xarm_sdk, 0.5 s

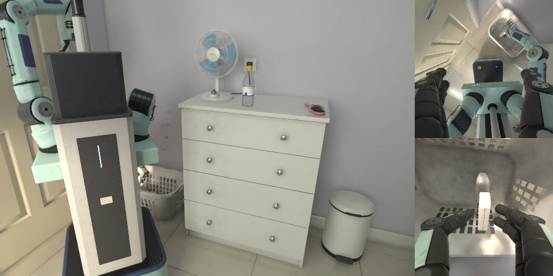R 662 -267 274, 21 -13 -97, 69 72 5, 44, tips 0 -34 176, 15 33 178, -15 33 178. L 445 48 1174, 0 0 -100, 0 -100 0, 152, tips 0 92 177, 15 -91 178, -15 -91 178. Camera -1268 -13 1298, 86 -37 -35, -39 -92 0
right.set_servo_cartesian([662.4, -267.4, 273.5, 177.0, 13.8, 135.4])
right.set_gripper_position(245)
right.move_thumb(0.0, -33.8, 176.3)
right.move_index(15.2, 32.7, 177.8)
right.move_middle(-15.2, 32.6, 178.1)
left.set_servo_cartesian([444.6, 47.9, 1174.1, 180.0, 0.0, 0.0])
left.set_gripper_position(850)
left.move_thumb(0.0, 92.0, 176.6)
left.move_index(15.2, -90.6, 178.0)
left.move_middle(-15.2, -90.6, 178.0)

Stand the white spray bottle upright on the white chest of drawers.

right.set_servo_cartesian([662.5, -267.4, 266.4, 176.8, 14.0, 135.4])
right.set_gripper_position(182)
right.move_thumb(0.0, -25.9, 175.0)
right.move_index(15.2, 25.7, 176.8)
right.move_middle(-15.2, 25.6, 176.8)
left.set_servo_cartesian([444.4, 47.8, 1174.2, 180.0, 0.0, 0.0])
